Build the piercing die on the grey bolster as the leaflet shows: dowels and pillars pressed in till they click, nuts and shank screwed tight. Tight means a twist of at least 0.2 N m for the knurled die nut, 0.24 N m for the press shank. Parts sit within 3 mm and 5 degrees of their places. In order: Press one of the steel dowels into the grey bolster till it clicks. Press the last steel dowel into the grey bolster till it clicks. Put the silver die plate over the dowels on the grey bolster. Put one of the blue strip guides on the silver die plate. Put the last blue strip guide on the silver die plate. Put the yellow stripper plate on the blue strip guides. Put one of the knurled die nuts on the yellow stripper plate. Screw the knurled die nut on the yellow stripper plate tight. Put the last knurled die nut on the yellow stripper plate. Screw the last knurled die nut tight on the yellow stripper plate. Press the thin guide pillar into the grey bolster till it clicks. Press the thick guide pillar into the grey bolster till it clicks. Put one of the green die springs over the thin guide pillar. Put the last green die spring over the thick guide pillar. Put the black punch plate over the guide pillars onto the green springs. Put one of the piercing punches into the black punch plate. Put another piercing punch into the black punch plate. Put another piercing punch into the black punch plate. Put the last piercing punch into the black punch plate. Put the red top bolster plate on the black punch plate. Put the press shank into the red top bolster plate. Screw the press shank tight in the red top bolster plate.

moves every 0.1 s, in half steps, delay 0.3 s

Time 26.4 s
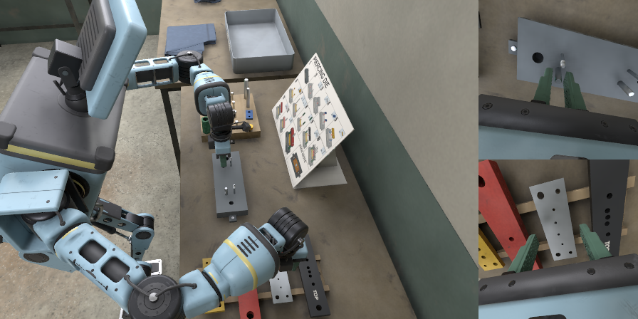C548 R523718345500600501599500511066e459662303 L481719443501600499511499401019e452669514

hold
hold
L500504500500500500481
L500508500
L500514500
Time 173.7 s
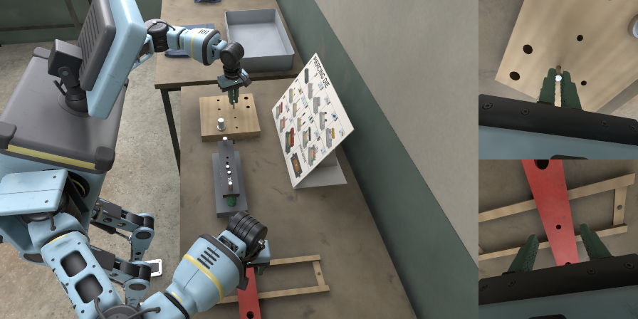C548 R501717341500600500401500490066e445660288 L490716521501600500410501456010e418658550

L498410444
L498418410
L497444385
L497462372e553474458
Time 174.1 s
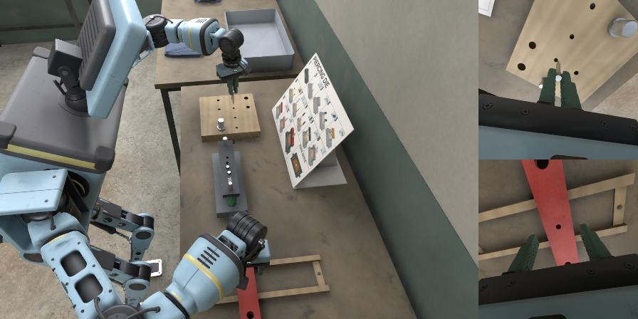C548 R500717342500600500401500490066e445660288 L490700518501600500410501456010e418653550

L494468369e555470451
L493468367e557472444
L494470366e560472434
L496466365e560468423
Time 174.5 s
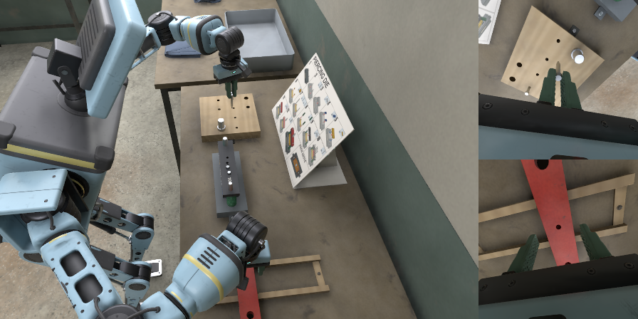C548 R501717341500600500401500490066e445660288 L489688493501600501410501456010e428647543

L496470368e557472418
L494470369e551470412
L494472366e546472406
L495496379e540486411
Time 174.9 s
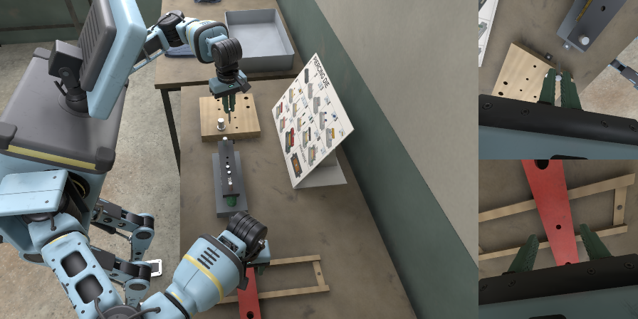C548 R500717341500600500401500490066e445660288 L487682464501600501410501456010e441640528

L496532402
L497556434
L500564469
L501548492
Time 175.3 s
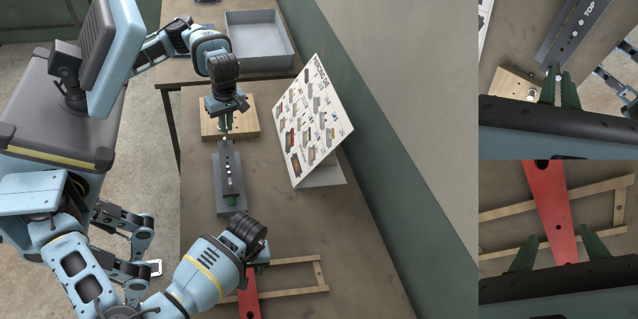C548 R500717341500600500401500490066e445660288 L485679438501600501410501456010e451635508

L500522500
L500504500
hold
hold
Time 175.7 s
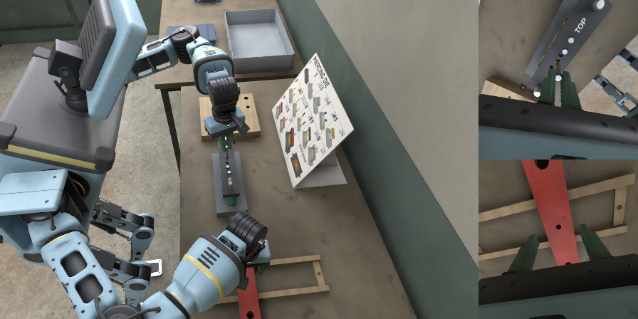C548 R501717342500600500401500490066e445660288 L485690431501600500410501456010e455641502

L500508500
L500516500
L500520500
L500520500
L500522500
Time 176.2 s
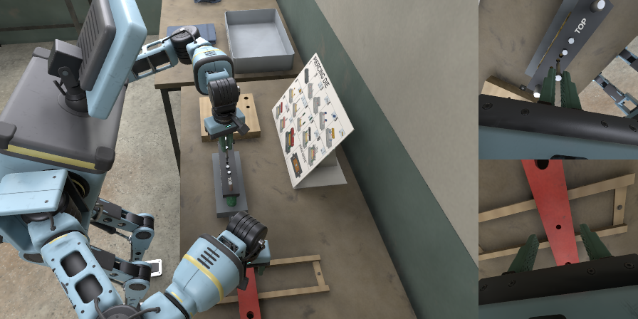C548 R500717341500600500401500490066e445660288 L485691431501600500410501456010e455641502

L500524500e500506503
L500526500
L500526500
L500526500
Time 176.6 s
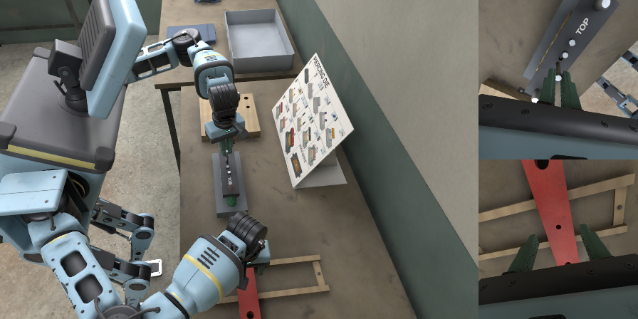C548 R500717341500600500401500490066e445660288 L485695431501600500410501456010e455644503

L500524500
L500524500
L500524500
L500520500
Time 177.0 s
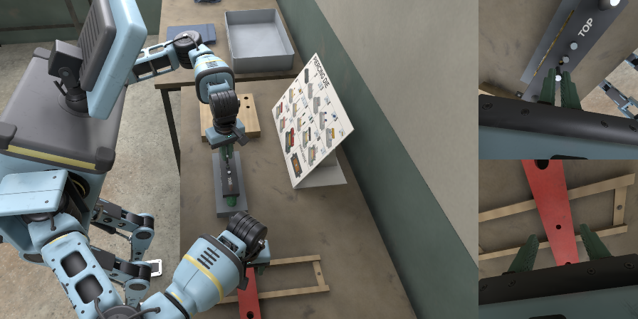C548 R500717341500600500401500490066e445660288 L485701431501600500410501456010e456646503

L500512500
L500506500
hold
hold
